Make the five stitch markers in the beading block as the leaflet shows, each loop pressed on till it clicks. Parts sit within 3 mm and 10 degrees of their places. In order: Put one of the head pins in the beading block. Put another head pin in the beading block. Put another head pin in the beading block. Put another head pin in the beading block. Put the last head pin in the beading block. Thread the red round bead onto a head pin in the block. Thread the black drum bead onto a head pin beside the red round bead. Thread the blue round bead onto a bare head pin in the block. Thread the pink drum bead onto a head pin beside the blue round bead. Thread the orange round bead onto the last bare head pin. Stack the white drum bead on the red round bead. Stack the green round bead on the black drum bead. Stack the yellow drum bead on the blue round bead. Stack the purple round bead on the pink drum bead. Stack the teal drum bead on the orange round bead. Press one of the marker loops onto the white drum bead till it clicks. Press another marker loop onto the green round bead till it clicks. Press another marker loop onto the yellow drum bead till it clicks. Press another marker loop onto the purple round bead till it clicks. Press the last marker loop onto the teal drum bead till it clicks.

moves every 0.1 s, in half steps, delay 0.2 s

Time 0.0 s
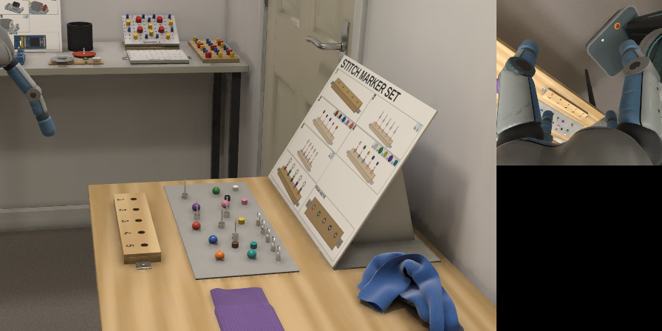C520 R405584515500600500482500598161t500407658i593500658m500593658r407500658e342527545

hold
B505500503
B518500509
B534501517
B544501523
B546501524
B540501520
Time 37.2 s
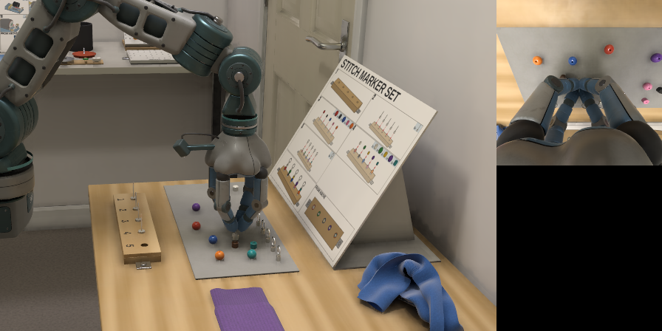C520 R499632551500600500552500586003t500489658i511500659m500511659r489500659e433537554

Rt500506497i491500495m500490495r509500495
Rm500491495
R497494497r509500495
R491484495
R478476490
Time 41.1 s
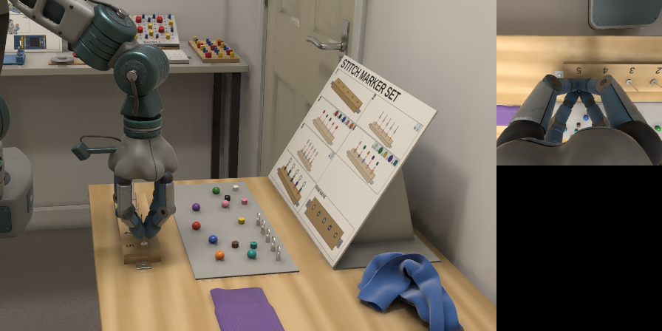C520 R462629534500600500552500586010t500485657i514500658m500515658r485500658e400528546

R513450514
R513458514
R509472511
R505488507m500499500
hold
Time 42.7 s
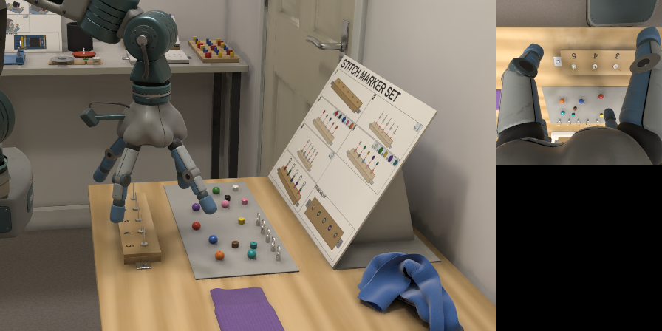C520 R464617538500600500552500586161t500409658i616500645m500591658r383500644e397527548

R501500502t500512500m500488500
R504500505500502500500t500512500
R506502508500504500500t500511499m500490499
R508502510500506500500t500511499m500490499
R510502513500506500500t500511500m500489500
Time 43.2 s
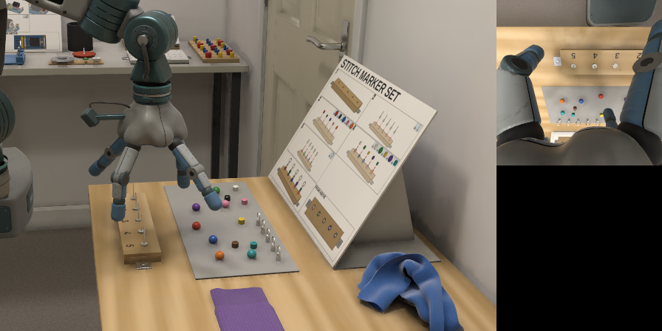C520 R465617538500600500552500585144t500419658i624500638m500582658r377500638e398527548

R511504515500506500500t500512500m500488500
R511506515500506500500t500513500m500488500
R513506514500506500500t500512500m500488500
R513504514500506500500t500512500m500488500
R513506514500506500500t500512500m500488500
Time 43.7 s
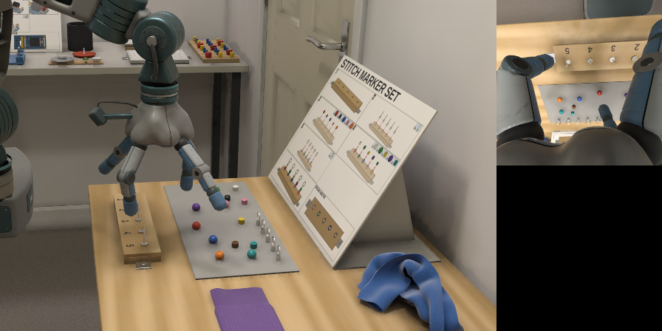C520 R468618542500600500557500582109t500438657i624500638m500566657r376500638e401527550

R511508515500506500500t500512500m500488500
R511508517500506500500t500512500m500488500
R511506515500506500500t500512500m500488500
R513506514501506497500t500512500m500488500
R513508514501506497500t500512500m500488500
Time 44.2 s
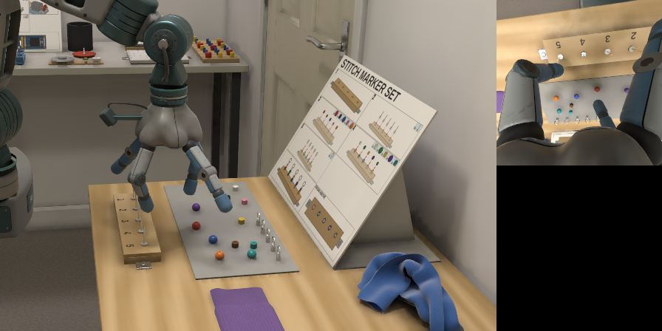C520 R471620546499600500562501579073t500456657i624500638m500548658r376500638e405528551

R511508515500506500500t500512500m500488500
R511508515500506500500t500512500m500487500
R510508513500506500500t500507500m500487500
R510510513500506500500t500505500m500489500
R511510515500506500500t500503500m500494500
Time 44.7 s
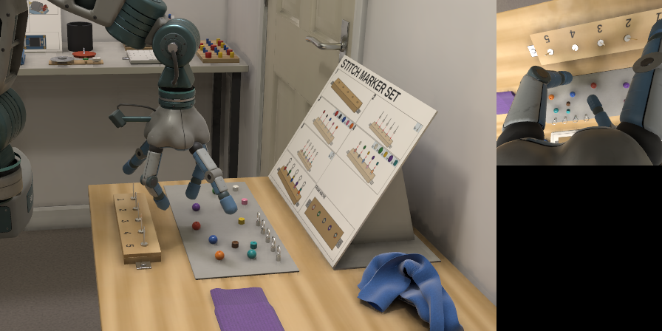C520 R474622550500600500566500575037t500475658i624500638m500530658r376500638e408528552

R511508515500506500500t500504499m500495498
R512508512500506500500t500511495i497500502m500485493r501500502
R512510512500506500500t500501500i500500499m500499500r500500501
R511510515500506500500t500498501i500500499
R511510515500506500500r499500499
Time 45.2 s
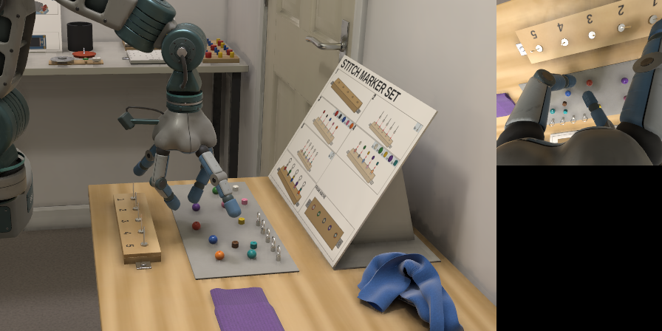C520 R477625553500600500570500571013t500484655i623500639m500516655r376500638e412529554

R510510513500506500500i500500501
R510510513500506500500i501500500
R510510513502506499500i500500501
R509512511502506499500i501500500
R508512510500506500500
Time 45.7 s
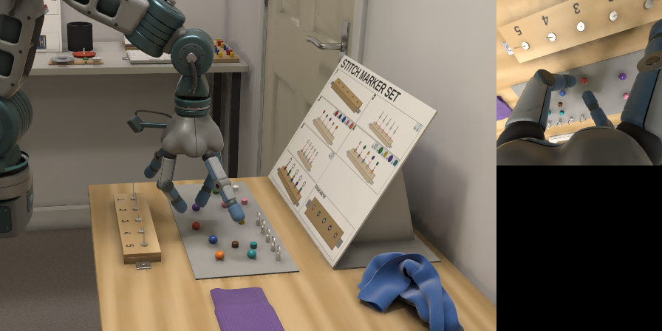C520 R479627557500600500574500567022t500480657i624500638m500521657r376500638e416529555

R506508508500506500500
R505506507
R503504501499502498500
hold
hold
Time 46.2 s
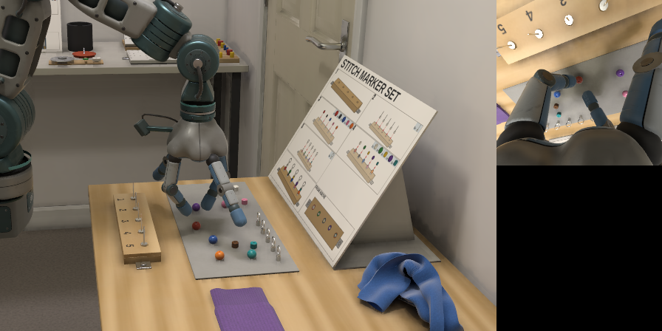C520 R481630559500600500577500563023t500480657i624500638m500521657r376500638e418530556

hold
R498514501
R498526501
R500532500
R500528500
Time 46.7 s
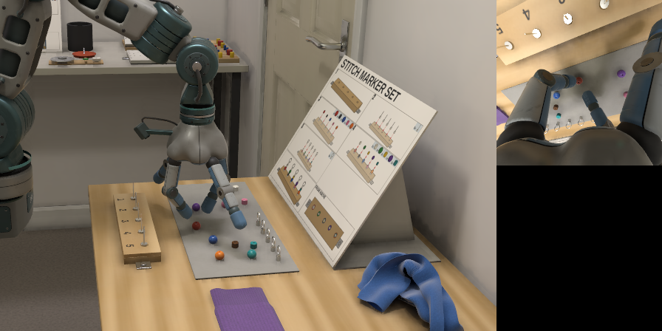C520 R481633559500600500578500563023t500480657i624500638m500521657r376500638e419530556

R500522500
R500516500
hold
hold
Rt500504500m500496500
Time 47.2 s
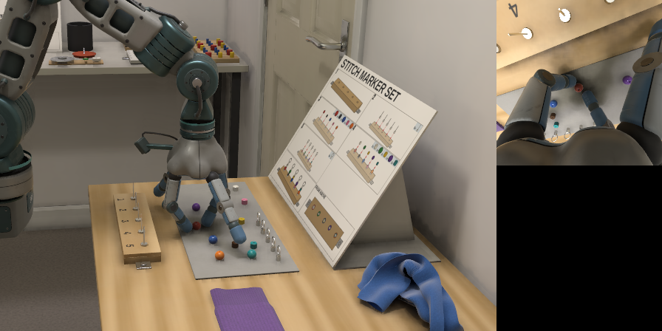C520 R481637559500600500578500563022t500480657i624500638m500521657r376500638e422531556

hold
Rm500495500
Rt500504500m500495500
Rt500504500
Rm500495500
Rt500500499i499500501m500498499r501500501
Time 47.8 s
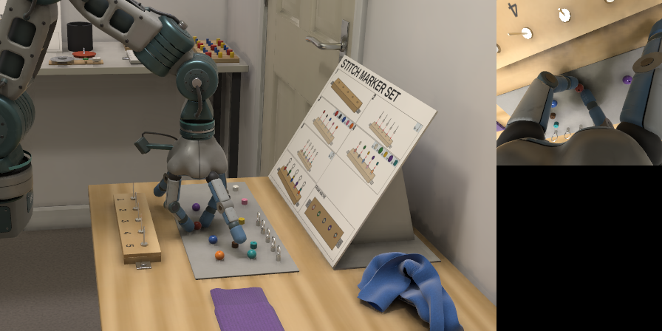C520 R481637559501600500578500563013t500485657i624500638m500516658r376500638e421531556

Ri498500502r502500502
Ri497500502r503500502
Ri498500502r502500502
R497502499t500501500i498500502r502500502
R491494504i497500503r503500503
R483484511i498500502r502500502
R472476521i499500500r501500500
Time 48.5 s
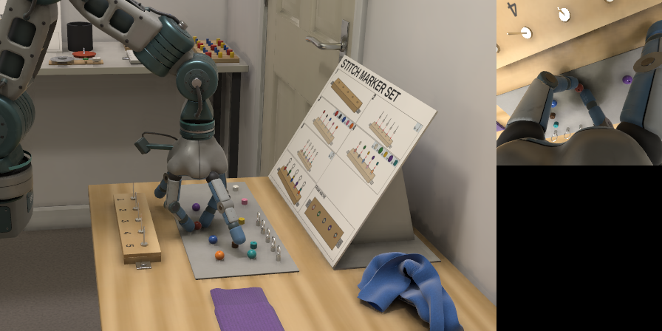C520 R481637559501600500578500563013t500484657i621500641m500516657r379500641e421531556

R459472530501500502500i501500499r499500499
R445468540
R436464549
R431466553
R429470554
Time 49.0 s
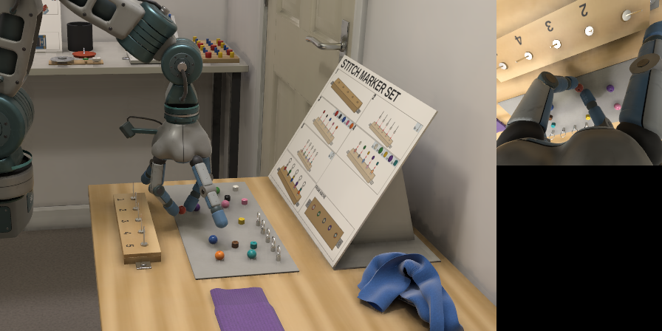C520 R471630567500600500578500563013t500484657i620500642m500516657r380500642e407527557

R432476550
R437480546e452502479
R450488536e470502480
R465496526
R483502516
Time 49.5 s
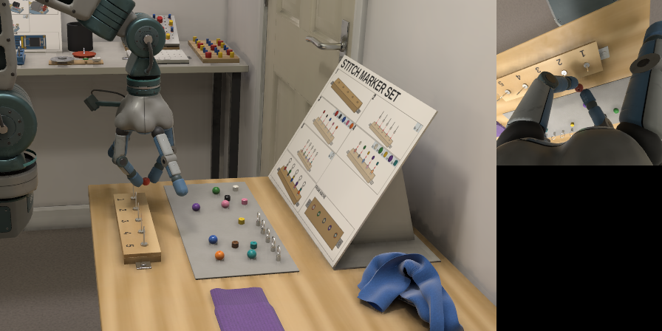C520 R453624580501600500578500563013t500484657i620500641m500516657r380500641e393527554

hold
hold
hold
R500502500
R499504498
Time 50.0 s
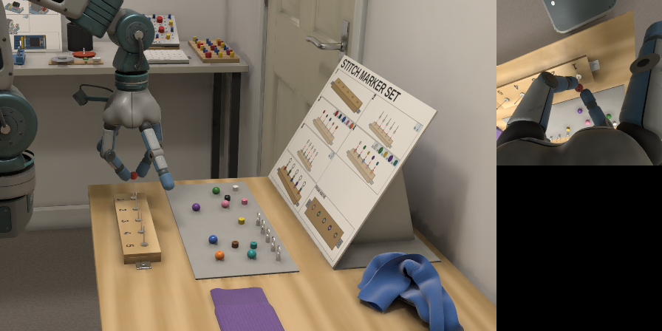C520 R450624582500600500578500563013t500484657i620500641m500516657r380500641e392527553

R500508500
R500514500
R500520500
R500524500
R500526500
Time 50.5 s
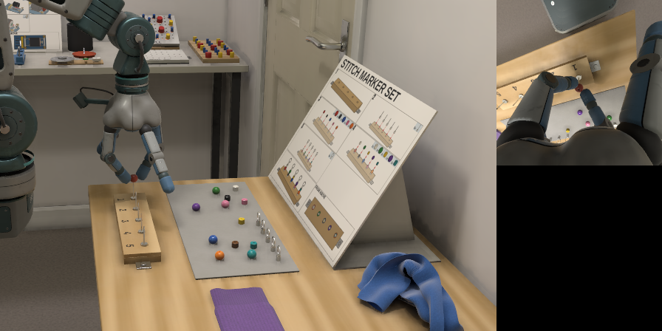C520 R450626582500600500578500563013t500484657i620500641m500516657r380500641e393526554

R500524500
R500520500
R500514500
R500508500
hold
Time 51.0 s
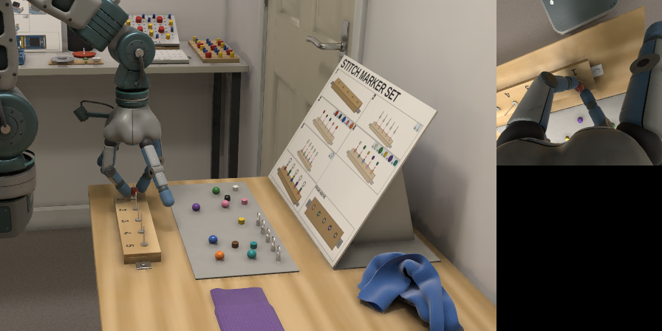C520 R450632582500600500578500563013t500484657i620500641m500516657r380500641e397526556

hold
hold
R500498500m500499500
R500496500t500499500m500501500e501500491
R500486500t500498500m500502500
R500474500t500497500m500503500
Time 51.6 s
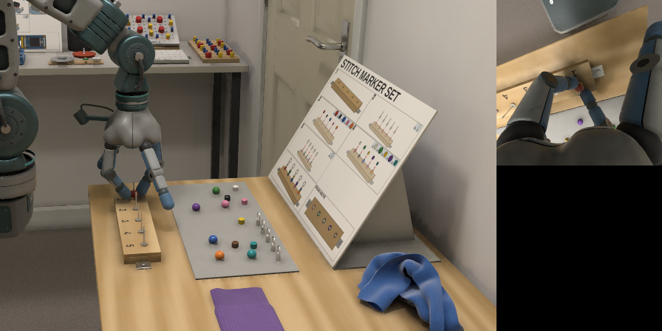C520 R450632582500600500578500563013t500484657i620500641m500516657r380500641e397526555

R511460506m500503500
R525452507t500498500i502500498r498500498
R551458513i503500497r497500497
R578474521m500501500
R591494525i502500498r498500498
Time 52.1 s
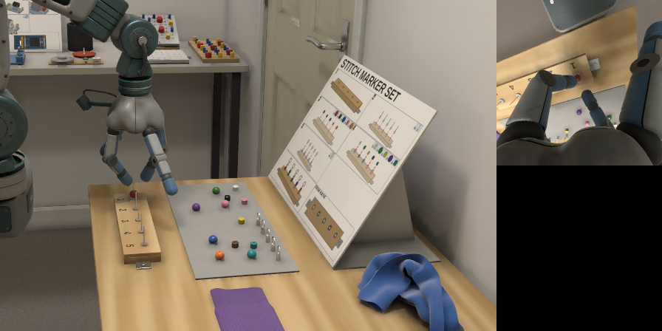C520 R453623583500600500578500563020t500481657i621500641m500519657r379500641e397526555

R593508526
R593516524i501500499
R593522524
R585526523
R577528522
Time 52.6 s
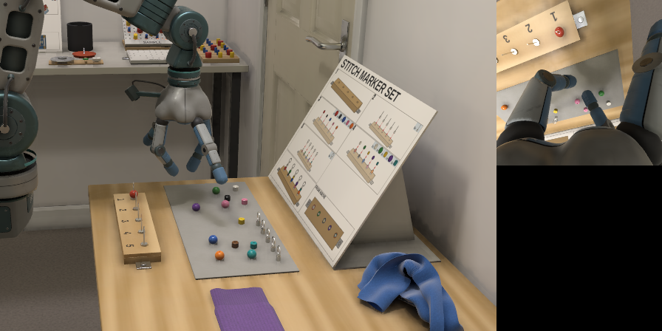C520 R477623590499600500578501563021t500480657i624500639m500520657r376500638e419530566

R559524516
R541520511
R520512507
R508504503
hold
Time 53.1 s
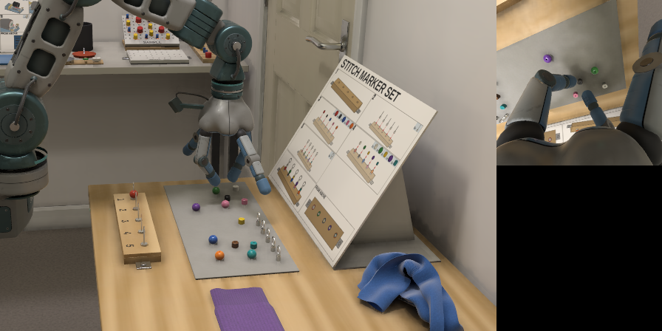C520 R493629594499600500578501563021t500480657i624500638m500520657r376500638e432534572

hold
R500514500
R502528499
R501534497
R502530499
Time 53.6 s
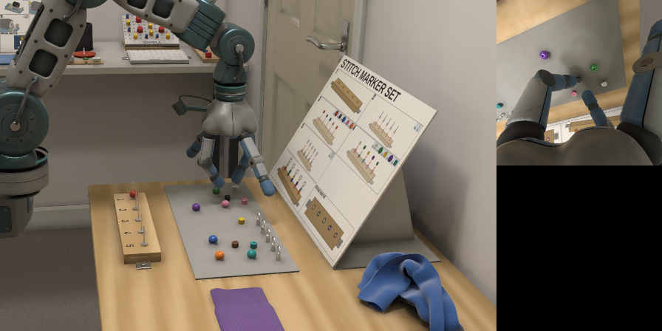C520 R494632594500600500578500563021t500480657i624500638m500520657r376500638e433535572

R500522500
R500514500
R497508499
hold
hold
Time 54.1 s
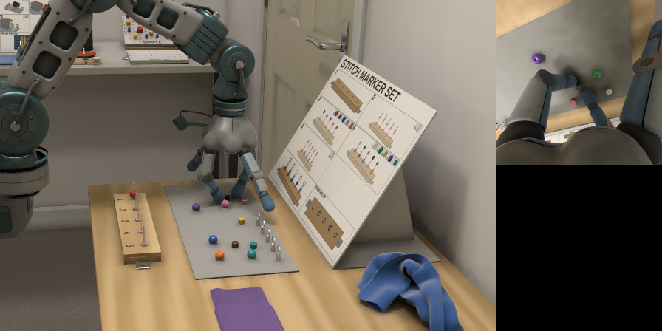C520 R494637594500600500578500563021t500480657i624500638m500520657r376500638e435536573

R500504500t500504500m500495500
hold
hold
Rt500504500m500495500
Rt500504500m500495500
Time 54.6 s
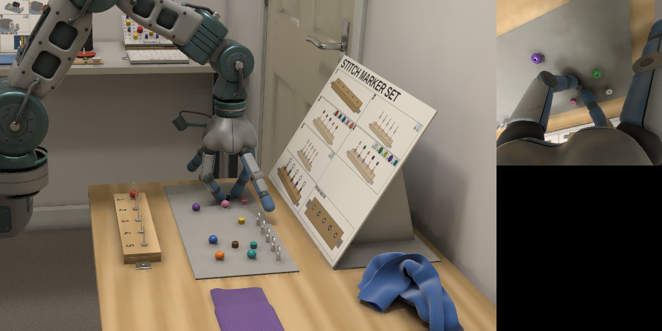C520 R494637594500600500578500563013t500484657i624500638m500516657r376500638e435536573

hold
Rt500500499m500498499
Rt500500499i499500501r502500502
Ri498500502r504500503
Rt500501500r504500504
R497498497i498500502r504500503
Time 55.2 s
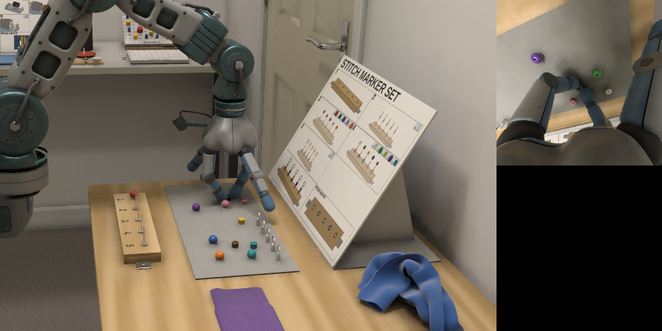C520 R494637594500600500578499563009t500486657i623500639m500514657r377500639e435536573

R494486496
R484474492
R466468482e459486476
R448468470
R434468461
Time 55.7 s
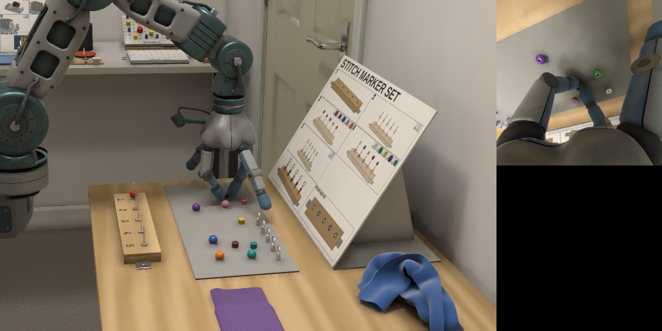C520 R491634593500600500578500563010t500486657i621500641m500514657r382500643e430534570

R426468459
R423470456
R422474455
R422476455
R423480456
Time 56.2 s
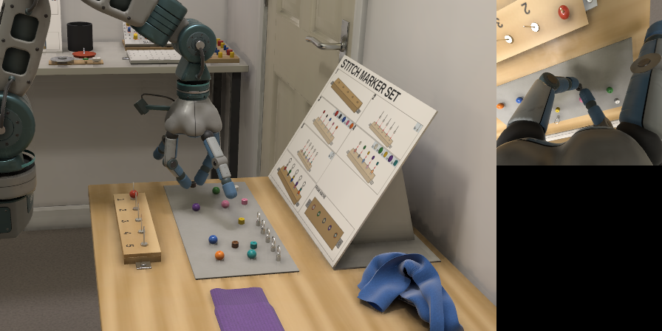C520 R473626582501600500578499563010t500486657i621500641m500514657r382500643e410528560

R426486457
R439496463
R456506473
R474510485
hold
